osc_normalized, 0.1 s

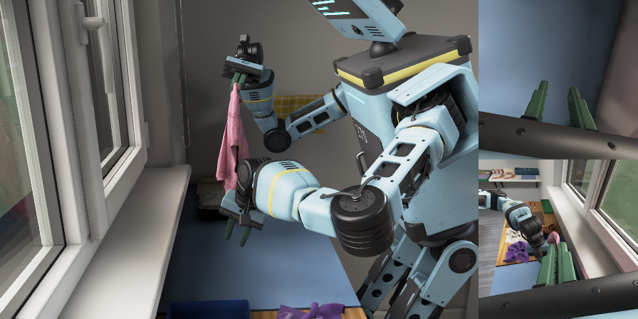R 462 -48 1240, 24 91 -35, 95 -14 28, 3. L 475 162 892, 25 -28 -93, 90 -29 33, 30. Base. Camera 474 1174 1416, -1 -95 -30, -100 2 -3

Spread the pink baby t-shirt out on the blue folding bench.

[0.000, 0.000, 0.000, 0.000, 0.000, 0.000, 1.00, -0.004, -0.001, 0.003, -0.016, 0.007, 0.000, 0.45, 0.000, 0.000, 0.000]
